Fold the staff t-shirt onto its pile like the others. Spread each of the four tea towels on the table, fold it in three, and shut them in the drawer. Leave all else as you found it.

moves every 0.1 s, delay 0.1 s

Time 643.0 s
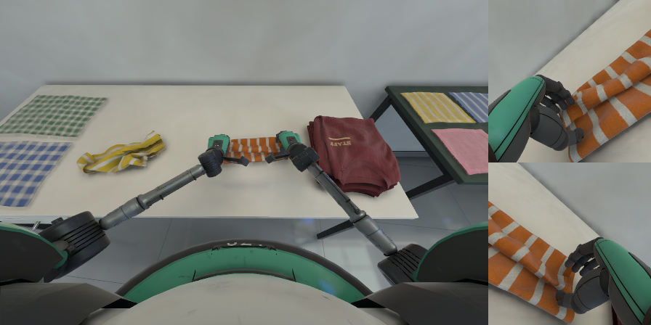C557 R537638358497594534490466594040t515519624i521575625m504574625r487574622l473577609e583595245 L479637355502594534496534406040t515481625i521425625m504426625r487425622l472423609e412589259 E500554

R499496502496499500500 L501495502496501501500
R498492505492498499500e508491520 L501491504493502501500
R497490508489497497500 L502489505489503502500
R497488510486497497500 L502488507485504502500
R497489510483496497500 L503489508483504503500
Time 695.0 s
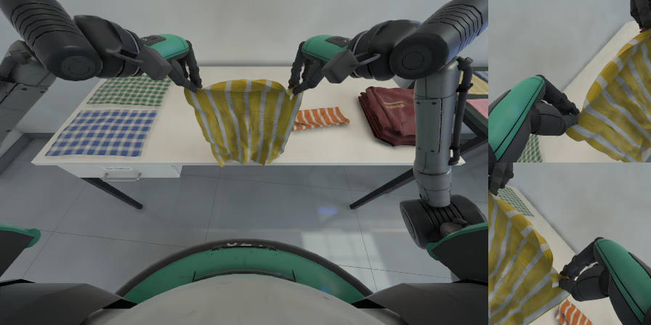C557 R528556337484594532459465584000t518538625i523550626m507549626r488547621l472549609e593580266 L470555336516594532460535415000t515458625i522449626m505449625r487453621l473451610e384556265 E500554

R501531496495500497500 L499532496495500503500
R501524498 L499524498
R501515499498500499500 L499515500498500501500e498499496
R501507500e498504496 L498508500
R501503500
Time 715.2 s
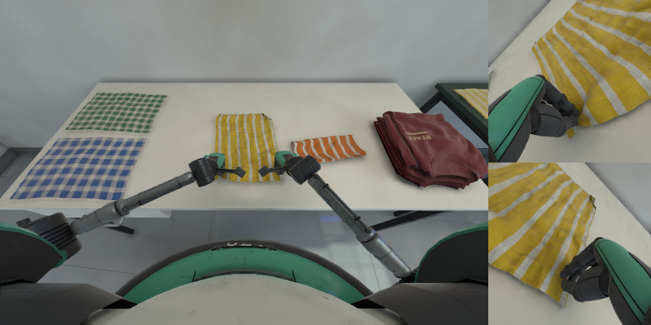C557 R532639330500600502492498600010t514533625i522559627m503559626r487558622l471562610e585595236 L476641330500600503495503400000t513459624i522451625m504449625r488453621l472451609e402583257 E500554

Ri499511498m500511499r500511500l501508499
Ri499504499l501505499
Rt501500500i499501499m501504500
hold
hold
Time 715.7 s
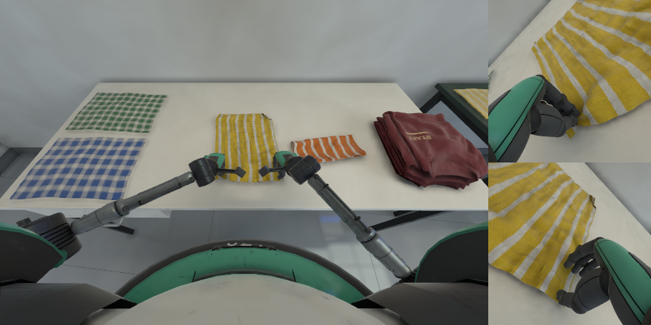C557 R532639330500600502492498600037t515521624i521573626m504572625r487573622l472575609e585595236 L476641330500600503495503400000t513459624i522451625m504449625r488453621l472451609e402583257 E500554

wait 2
R499503500
R500507500
R500509500
R500508500
R500505500
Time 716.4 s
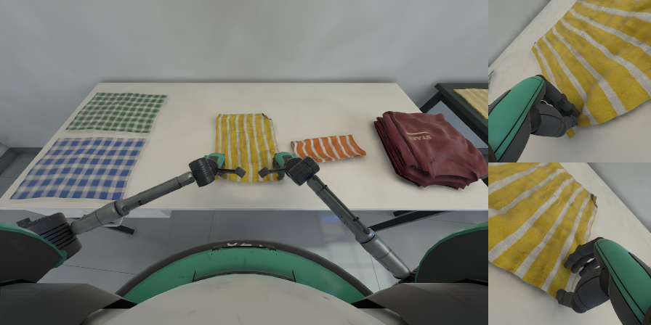C557 R532642330500600502492498600036t515521624i521573626m504573625r487573622l472575609e584595235 L476641330500600503495503400000t513459624i522451625m504449625r488453621l472451609e402583257 E500554

hold
hold
Rt500502501i500496500m500497500r500497500l500496500
Rt500505500i500494500m500495500r500494500l500494500
Ri500494500m500495500
Rt500506500i500494500m500495500r500494500l500495500
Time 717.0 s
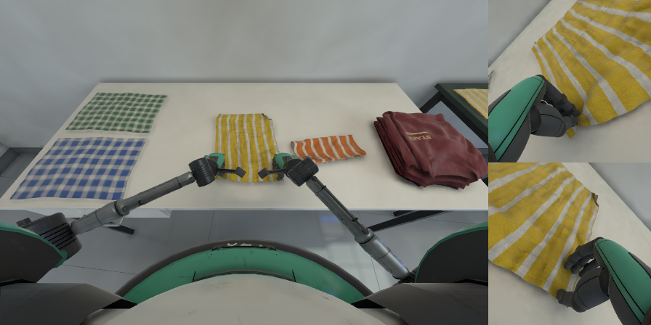C557 R532642330500600502492498600030t515523624i521568626m504569625r487569622l472570609e584595235 L476641330500600503495503400000t513459624i522451625m504449625r488453621l472451609e402583257 E500554

Ri500494500m500495500r500494500l500495500
Rt500504500i500494500m500495500r500494500l500495500
Rt500506500i500494500m500495500r500494500l501495500
Ri500493500m500495500r500494500l501495500
Rt500506500i500493500m500495500r500494500l500495500
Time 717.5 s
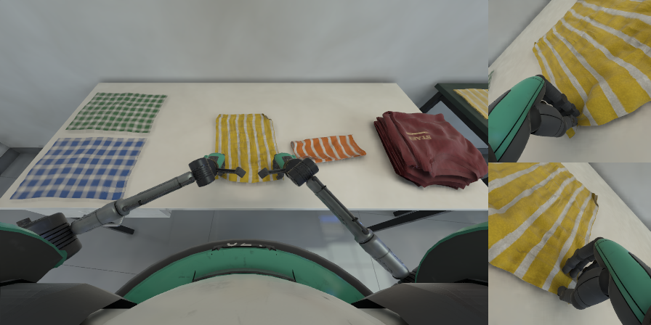C557 R532642330500600502492498600018t514528625i521560626m504562625r487560622l472563609e584595235 L476641330500600503495503400000t513459624i522451625m504449625r488453621l472451609e402583257 E500554

Rt501507500i500492500m500495500r500494500l500496500
Rt501507500i500492499m500495500r500494500l500496500
Rt501507500i500491498m500494500r500494499l500495500
Rt500508499m500494499r500494499
Rt500508499m500494500l500495500
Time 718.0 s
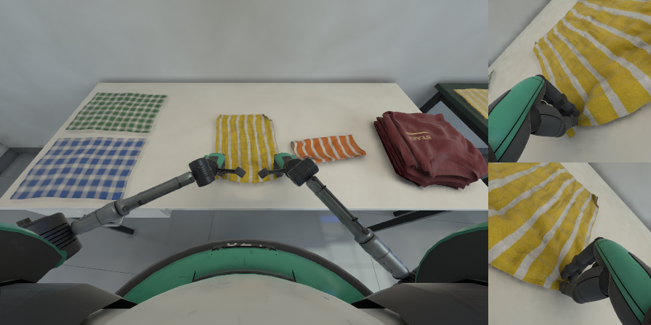C557 R532642330500600502492498600003t515535625i521550626m504555626r487551622l472556609e584595235 L476641330500600503495503400000t513459624i522451625m504449625r488453621l472451609e402583257 E500554

Rt500504499m500494500l500495500
Rm500494500l500495500
Rt501518494i498492497m500496497
Rt503531487i498486493m500494495
Rt505540480i497481490m501491494
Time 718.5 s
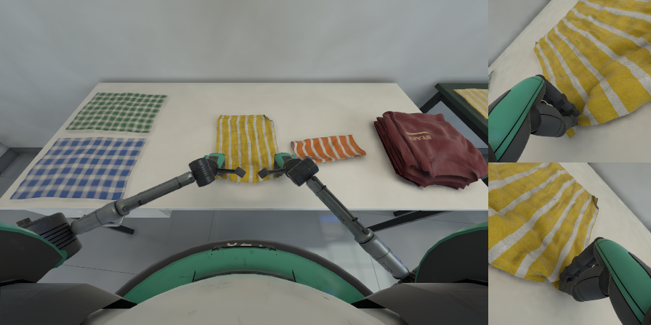C557 R532642330500600502492498600000t515538625i521546624m504550626r487547621l472549609e584595235 L476641330500600503495503400000t513459624i522451625m504449625r488453621l472451609e402583257 E500554

Rm501490494
hold
hold
R500501498t505535481 L499501498
R500500495 L499500495
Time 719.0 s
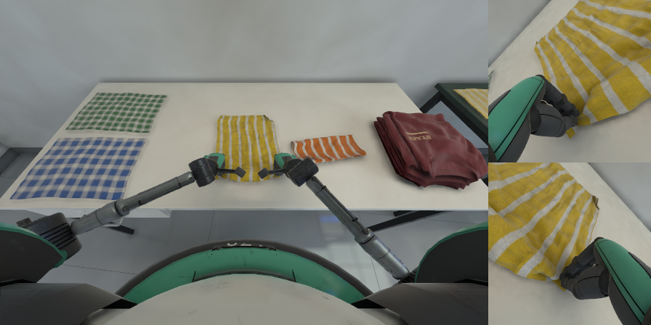C557 R532642330500600502492498600000t514541624i522547625m503552626r487547621l472549609e585595235 L476641330501600503495503400000t513459624i522451625m504449625r488453621l472451609e402583257 E500554

R501498490 L500498489
R501496485 L500496484
R501494481 L500494479
R500492478 L499493477
R500491476 L499492475e491496492
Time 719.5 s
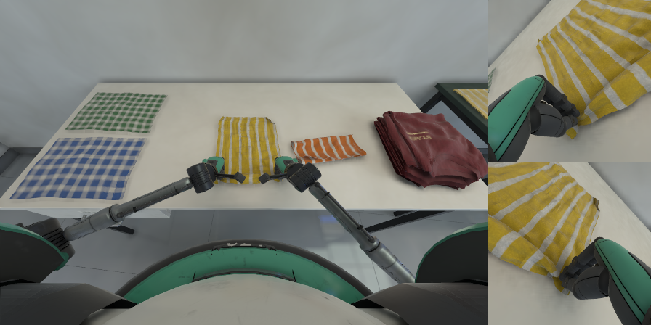C557 R532640323500600502492498600000t514543624i522548625m503552626r487547621l472549609e587594229 L475639323500600503495503400000t513459624i522451625m504449625r488453621l472451609e399583253 E500554

R501491475 L499491476e491495493
R501490482 L500489482
R501487490 L500487490
R500484499501500500500 L500484499501500500500
R500483504 L500483505
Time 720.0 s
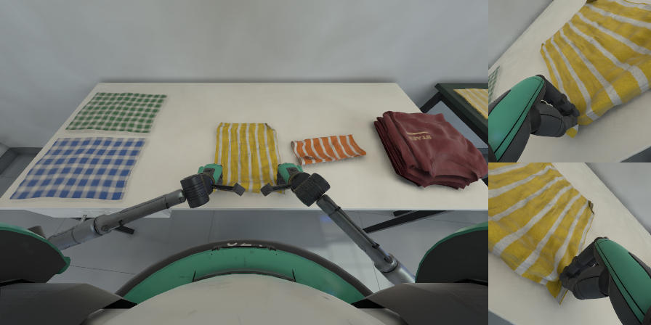C557 R532635314500600503492497600000t514543624i522548625m503552626r487547621l472549609e590592224 L475634314501600503495503400000t513459624i522451625m504449625r488453621l472451609e396581251 E500554

R500485506501500500500 L500485507
R499489505 L500490505
L500495502
R500498501
hold
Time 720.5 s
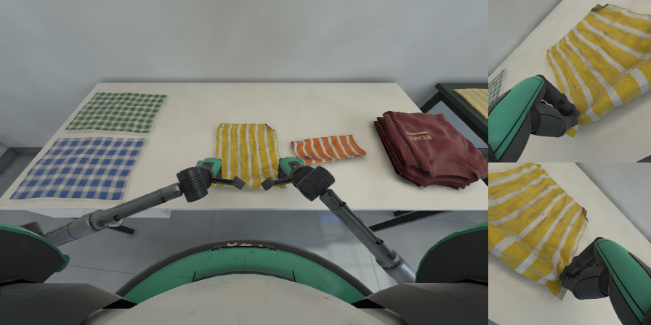C557 R532629316500600504492496600000t514543624i522548625m503552626r487547621l472549609e590592226 L475628316500600504495504400000t513459624i522451625m504449625r488453621l472451609e396580252 E500554

hold
R500498502 L500497503
R499495506 L500494506
R499490512499500500500 L499489511499500500500
R500487517498500500500 L499486516498500501500
R500486522497500500500 L499486522497500501500
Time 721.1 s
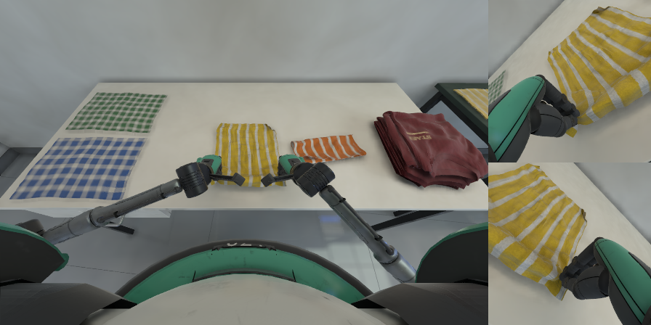C557 R532627319500600503492497600000t514543624i522548625m503552626r487547621l472549609e589593228 L475626318500600503495503400000t513459624i522451625m504449625r488453621l472451609e396580254 E500554

R499489526497500500500 L499488526497500500500
R499492529495500499500 L499492530494500500500
R500496531492500499500 L499496531492500500500e513496525
R500498532490500499500 L499498532490500501500
R500499532490500499500 L499499533490500501500
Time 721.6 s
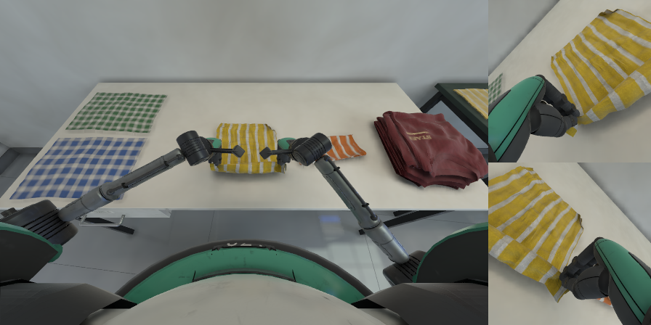C557 R532622333501600493492507599000t514543624i522548625m503552626r487547621l472549609e582594248 L474621333500600493495493400000t513458624i522451625m504449625r488453621l472451609e402578266 E500554

R500502532490500499500 L500503532490500500500
R500507530489500499500 L500508530489499500500
R500513528489500499500 L499514528489499501500
R500518526489500499500 L499518526489500501500
R500522523490501499500 L499522523490500501500
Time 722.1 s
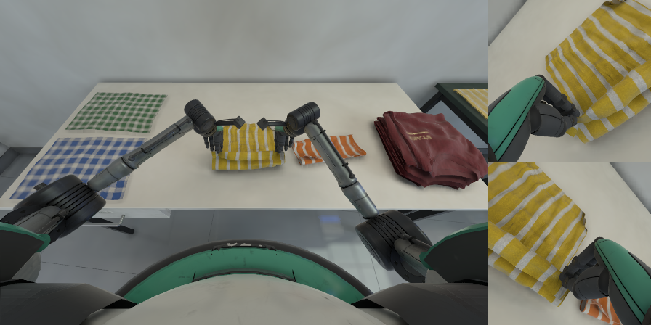C557 R532625346502597475492525596000t514543624i522548625m503552626r487547621l472549609e574591263 L474624346499597475496475403000t513458624i522451625m504448625r488453621l472451609e411577276 E500554

R499523519492501499500 L500524520492500500500
R500521514498500500500 L500523514498500500500
R500518510503500500500 L499519510504500500500
R500513505506500500500 L499513505506500500500
R500507502506500501500 L499508502505500500500
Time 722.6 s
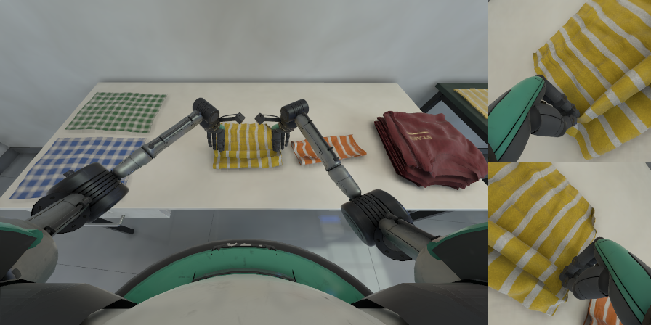C557 R531636355503594466492535594000t514543624i522548625m503552626r487547621l472549609e568588272 L474635355498594466495466406000t513458624i522451625m504448625r488453621l472451609e420577281 E500554

R500503501 L500504500504500500500
R500501501502500500500
L500500500
hold
Rt505533482i497481490m502489494 Lt507466482
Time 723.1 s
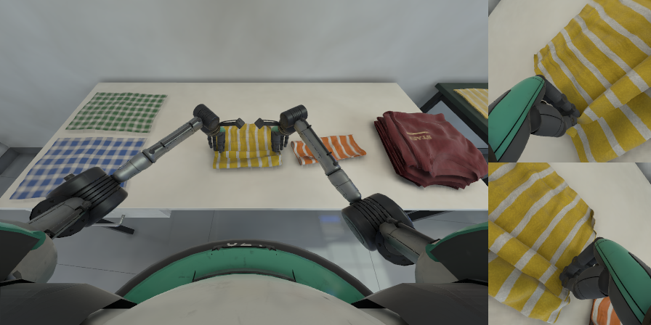C557 R531638356503596471492529595000t514543624i522548625m503552626r487547621l472549609e569589270 L474637356498596471495471404000t513458624i522451625m504448625r488453621l472451609e420578280 E500554

Rt504521489i498492496m502496496r500505501l499505501 Lt505477489i498510495m500504497r499495501l499495501
Rt502499498i500507500m501508499r500511501l499515501 Lt503500498i499494500m500492500r500489501l498486501
Rt500482501i501516500m501511499r500520501l500523501 Lt502516501i499483501m500485500r499480501l500480500
Rt500479502i501516501m500513500r500514500l501517500 Lt503520501i500481500m500487500r500483501
Rt500484502i500515501m500511501r501508499l501508499 Lt502519501i500484499m500489500r500490499l501493499
Rt500494500i499507500r501505499l501502499 Lt501508500i500493499m500495500r501495499l501495499
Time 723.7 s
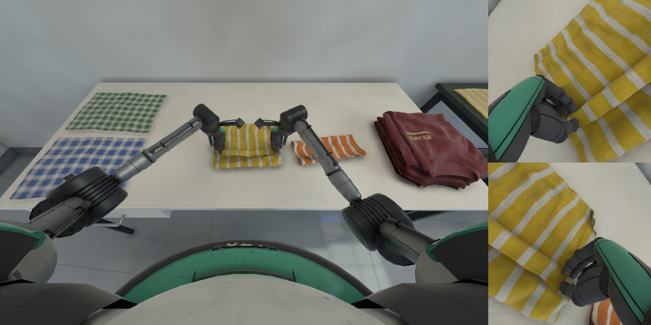C557 R531638356503596471492529595023t515527625i522564626m504565625r487565622l472570610e569589270 L474637356498596471495471404023t515472624i521434626m504434625r487433623l472432610e420578280 E500554

Lt500501500i500499500
hold
Rl500501500
hold
hold
R500500502t500497500i500503500m500503500r500503500l500503500 L500500503t500502500i500497500m500498500r500498500l500498500
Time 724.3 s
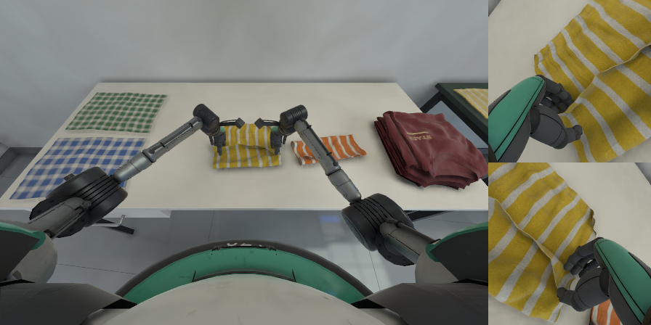C557 R531638356503596471492529595030t515524624i521569625m504569626r488569621l472572609e569589270 L474637356498596471495471404030t515476624i521431625m504430625r488430622l473428609e420578280 E500554

R500500506502500500500 L500500507501500500500
R500499514504500501500t500498500m500502500 L500499514504500500500t500502500i500498500
R500498520505500501500 L500498519506500500500
R499497524506500501500 L500497524507500499500
R499496526508500500500 L500496527508500499500
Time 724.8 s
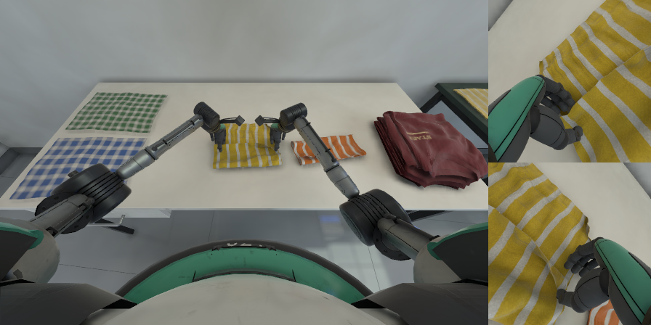C557 R531638364502597477492523597035t515522624i521572625m504572626r488572621l472575609e567587274 L474637364499597477495477403034t515478624i521428625m504429625r488428622l473426609e422577282 E500554

R499493528509500500500 L500494527508500500500
R499489528509500501500 L500491526508500500500
R499487527508500501500e500489514 L500488526508500499500
R499487526508500501500e505486515 L499488526509499499500
R498489526508500500500e502486515 L499490527508499500500
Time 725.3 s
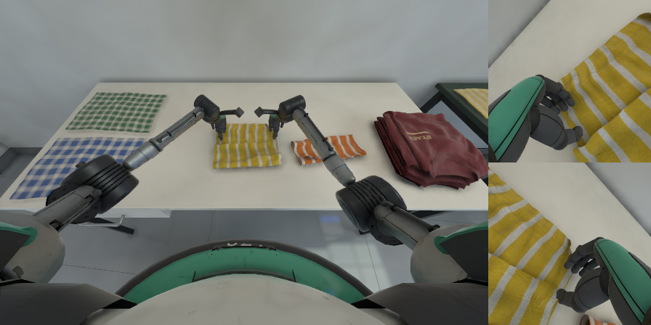C557 R530633378501600491491509599035t515522624i521572625m504572626r488572621l472575609e566582280 L474632378500600491495491400034t515478624i521428625m504429625r488428622l473426609e426574286 E500554

R497493525507500500500 L499494526507498500500
R497496523506500501500 L499496525506497500500
R497497520505500501500 L499497522506497500500
R497498514504501500500 L499498517505497500500
R498498509503500500500 L499499510
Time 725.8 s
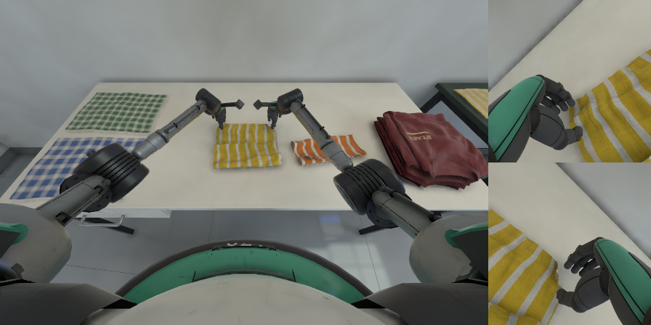C557 R528631389500600501492499600035t515522624i521572625m504572626r488572621l472575609e562577286 L473630390500600501499501400034t515478624i521428625m504429625r488428622l473426609e433571290 E500554

L500499505
R500499501
hold
hold
R500500500
hold
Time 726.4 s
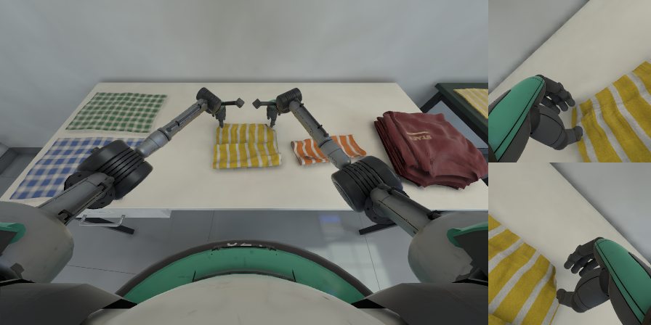C557 R528631391500600502491498600035t515522624i521572625m504572626r488572621l472575609e562577286 L473630392500600502500502400034t515478624i521428625m504429625r488428622l473426609e434570291 E500554

L499500499
hold
L500500499
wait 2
R500500500500502500500t500497500i500502500m500502500r500503500l500502500 L500500500500501500500
R500499500500505500500 L500500500500502500500
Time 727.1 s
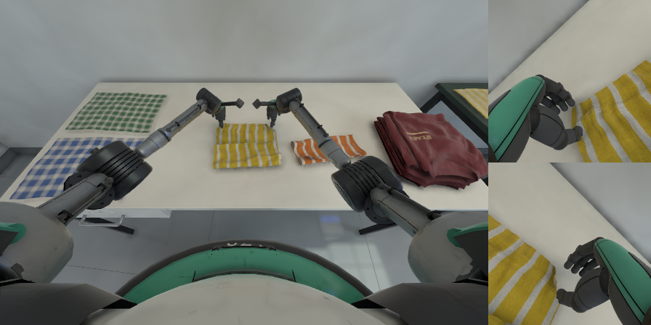C557 R528631391500600502492498600036t515521624i521572625m504572626r488573621l472575609e561577286 L473631391500600502500502400034t515478624i521428625m504429625r488428622l473426609e434570291 E500554

R499499500501510500500i500502500 L499500501500503500500
R499500501501513500500 L499500501500505500500
R499501501501517500500 L499501501500507500500
R500501501500519500500 L499502501501508500500
R499501501500520500500 L499503500500508500500
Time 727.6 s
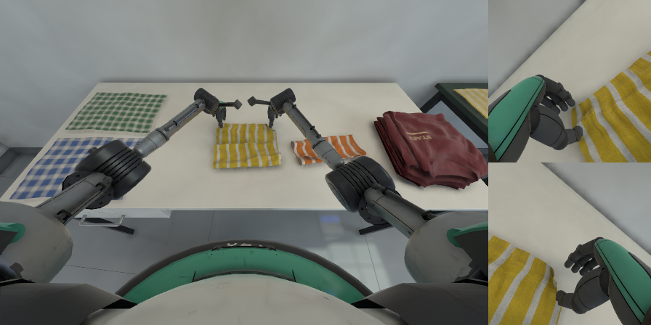C557 R528631391500600503517497599040t515519624i521574625m504574626r488575621l472576609e557577287 L473631392500600502490502401034t515478624i521428625m504429625r488428622l473426609e433570291 E500554

R500502501501519500500 L499504500500507500500
R499505500501516500500 L500505500500506500500
R499508500500512500500 L500508500500505499500
R500514500500507500500 L501512499
R500519500 L500514500500501500500
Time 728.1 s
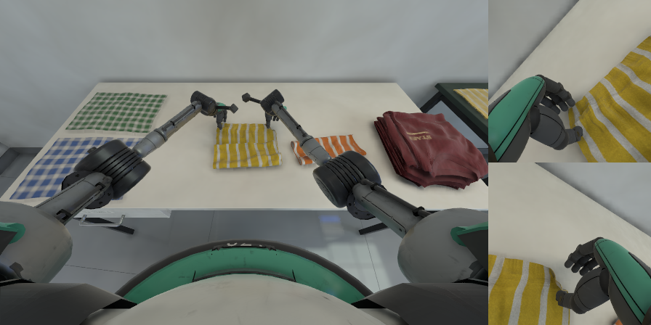C557 R528635391501600503540497591040t515519624i521574625m504574626r488575621l472576609e550575289 L472635392501600502480502402034t515478624i521428625m504429625r488428622l473426609e434570291 E500554

R501518500 L500512500
R500511500 L500507500
R500505500
L500501499
hold
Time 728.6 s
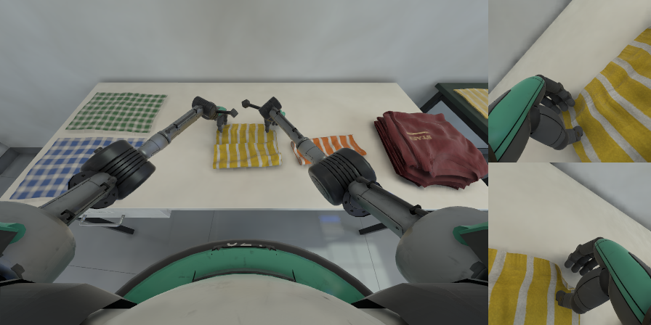C557 R528640391501600503541497591040t515519624i521574625m504574626r488575621l472576609e548574289 L472639392500600502480502402034t515478624i521428625m504429625r488428622l473426609e436570291 E500554

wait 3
R501499500 L500499500
hold
R501500500
L501499500
hold
